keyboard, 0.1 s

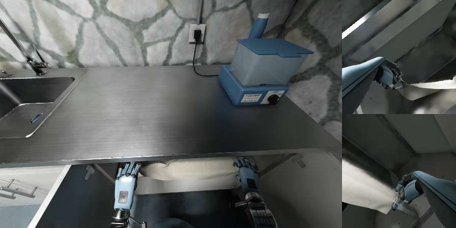R 362 704 250, 8 93 35, 19 -36 92, 41, tips 16 60 129, 25 118 128, 6 117 127, -11 117 123, -28 121 107. L -165 614 225, 3 70 71, -3 71 -70, 0, tips 15 -80 126, 25 -91 128, 6 -93 127, -11 -90 122, -27 -93 106. Camera 1260, 0 71 70, 100 0 0

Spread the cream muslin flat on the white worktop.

R> a2 s1 k4 j1 x1
